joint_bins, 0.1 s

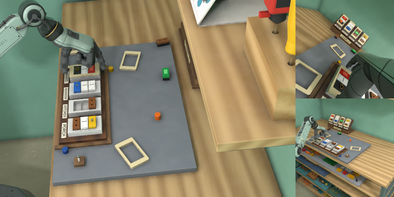R joints -18 -2 117 -18 -82 24, 533 98 71, 0 -4 -100, 99 -17 0, 75, tips 19 -7 148, 19 120 149, 8 53 79, -13 51 70. Torso joints 687. Camera 460 -1171 1071, 16 72 -68, 96 -26 -5

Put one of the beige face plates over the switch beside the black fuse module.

128 128 128 128 127 128 164 128 128 128 128 128 128 128 128 130 128 128 129 128
